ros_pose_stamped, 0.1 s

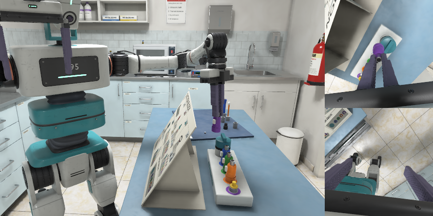R 345 -140 405, 0 0 -100, 0 -100 0, 128. L 483 412 219, 12 -1 -99, 4 100 0, 14. Base. Camera 1002 -264 495, -75 59 -30, 62 79 1
right_pose: {position: {x: 0.3446, y: -0.1404, z: 0.4046}, orientation: {x: 1.000, y: 0.000, z: 0.001, w: 0.000}}
right_gripper: {position: 0.1280}
left_pose: {position: {x: 0.4829, y: 0.4120, z: 0.2188}, orientation: {x: 0.022, y: 0.998, z: -0.002, w: 0.060}}
left_gripper: {position: 0.0138}
base: {forward: 0.0000, left: 0.0000, turn_left: 0.000}

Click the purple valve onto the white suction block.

right_pose: {position: {x: 0.3447, y: -0.1404, z: 0.4048}, orientation: {x: 1.000, y: 0.000, z: 0.000, w: 0.000}}
left_pose: {position: {x: 0.5157, y: 0.3893, z: 0.2214}, orientation: {x: 0.103, y: 0.993, z: -0.007, w: 0.062}}
left_gripper: {position: 0.0000}
